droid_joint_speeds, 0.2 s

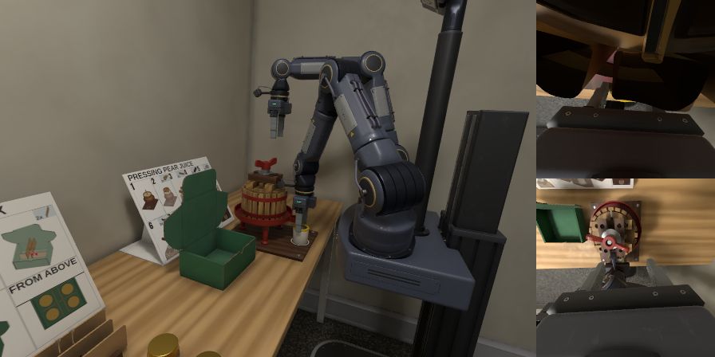R joints -34 23 -11 80 -14 85 23, 452 -101 392, 0 0 -100, 5 -100 0, 75. L joints -55 57 -15 111 -3 27 47, 320 -58 75, 0 0 -100, -1 -100 0, 58. Torso joints 534. Base. Camera 100 876 482, 35 -91 -24, -93 -37 6

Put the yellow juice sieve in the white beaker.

[0.00, 0.00, 0.00, 0.00, 0.00, 0.00, 0.00, 0.32, 0.02, 0.00, 0.00, 0.00, 0.00, -0.01, -0.01, 0.36, 0.000, 0.000, 0.000, 0.00]
